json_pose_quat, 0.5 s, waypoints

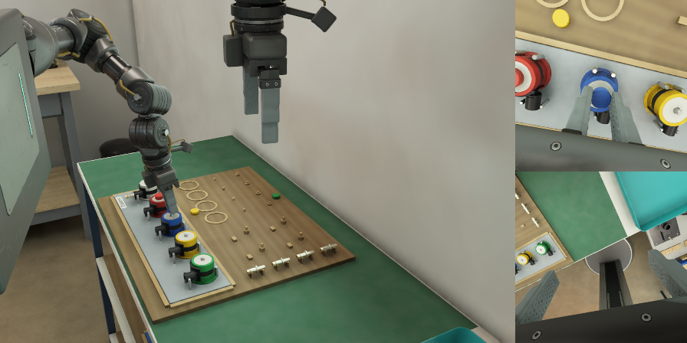R 456 -30 1308, 0 0 -100, 0 -100 0, 110. L 332 482 915, 17 4 -99, 25 -97 0, 22. Base. Camera 317 -689 1539, 18 89 -42, 98 -21 -1
{"right": {"position": [0.456, -0.030, 1.308], "rotation": [0.000, 1.000, 0.000, 0.000], "gripper": 0.110}, "left": {"position": [0.332, 0.482, 0.915], "rotation": [0.011, -0.988, -0.127, -0.086], "gripper": 0.022}, "base": [0.000, 0.000, 0.000]}

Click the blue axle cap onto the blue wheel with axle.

{"left": {"position": [0.329, 0.482, 0.910], "rotation": [0.004, -0.988, -0.128, -0.087], "gripper": 0.000}}
